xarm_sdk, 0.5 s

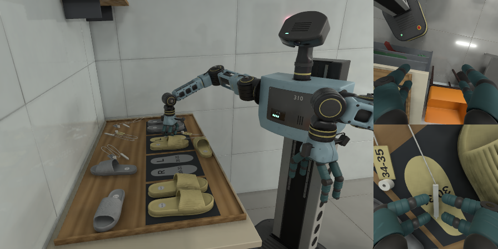R 276 -605 17, 0 0 -100, 87 50 0, 18, tips 19 -17 109, 19 17 109, -19 17 109, -19 -17 109. L 397 243 201, 0 0 -100, 34 94 0, 96, tips 19 56 131, 19 -56 131, -19 -57 131, -19 56 131. Base. Camera 999 477 599, -57 -74 -37, -78 62 -3
right.set_servo_cartesian([275.8, -604.7, 17.4, 179.8, 0.2, 119.7])
right.set_gripper_position(136)
right.move_thumb(18.6, -17.2, 109.3)
right.move_index(18.6, 16.9, 109.3)
right.move_middle(-18.6, 17.0, 109.4)
right.move_ring(-18.6, -16.8, 109.1)
left.set_servo_cartesian([396.9, 242.7, 201.0, 180.0, 0.0, 159.9])
left.set_gripper_position(731)
left.move_thumb(18.8, 56.5, 131.0)
left.move_index(18.6, -55.8, 131.4)
left.move_middle(-18.6, -56.7, 131.5)
left.move_ring(-18.6, 56.1, 131.4)
base.move(0.0, 0.0, 0.0)

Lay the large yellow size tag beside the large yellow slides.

right.set_servo_cartesian([291.4, -631.0, 107.6, 179.9, 0.1, 119.7])
right.set_gripper_position(139)
right.move_thumb(18.7, -17.3, 109.4)
right.move_index(18.6, 17.1, 109.5)
right.move_middle(-18.6, 17.0, 109.5)
right.move_ring(-18.6, -16.7, 109.5)
left.set_servo_cartesian([396.7, 242.9, 201.0, 180.0, 0.1, 159.9])
left.set_gripper_position(730)
left.move_thumb(18.7, 57.1, 131.0)
left.move_index(18.6, -55.7, 131.4)
left.move_middle(-18.6, -57.4, 131.4)
base.move(0.1, -0.1, 0.0)
